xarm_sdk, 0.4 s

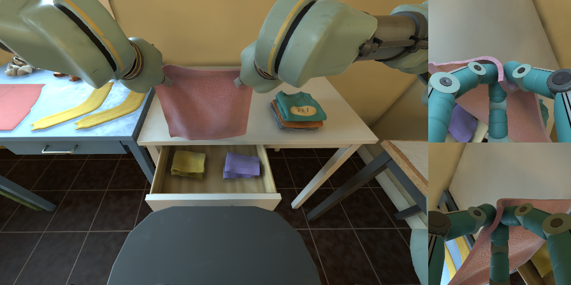R 503 -92 1088, 82 -1 -58, -58 0 -82, 3, tips 0 -12 145, 7 4 144, -7 4 143. L 504 140 1088, 82 -1 -57, 57 0 82, 1, tips 0 12 146, 6 -4 145, -5 -5 144. Base. Head 0 49. Camera 103 0 1294, 66 0 -75, 0 -100 0
right.set_servo_cartesian([502.5, -92.0, 1088.5, -125.1, -0.1, -90.3])
right.set_gripper_position(17)
right.move_thumb(0.0, -12.1, 145.1)
right.move_index(7.2, 4.2, 143.7)
right.move_middle(-6.5, 4.0, 143.1)
left.set_servo_cartesian([503.6, 139.6, 1087.9, 124.9, 0.1, 89.5])
left.set_gripper_position(9)
left.move_thumb(0.0, 12.0, 145.6)
left.move_index(5.7, -4.3, 144.7)
left.move_middle(-4.8, -5.1, 143.5)
base.move(0.0, 0.0, 0.0)
head.move(0.1, 48.7)

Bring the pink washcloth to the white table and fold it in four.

right.set_servo_cartesian([502.5, -92.1, 1088.5, -125.1, -0.1, -90.3])
right.set_gripper_position(0)
right.move_thumb(0.0, -2.1, 140.0)
right.move_index(-3.2, -1.7, 137.1)
right.move_middle(3.6, -2.0, 137.4)
left.set_gripper_position(0)
left.move_thumb(0.0, 0.7, 139.9)
left.move_index(-5.8, 2.9, 136.5)
left.move_middle(4.7, 2.7, 136.6)
base.move(0.0, -0.1, 0.0)
head.move(-0.1, 48.7)
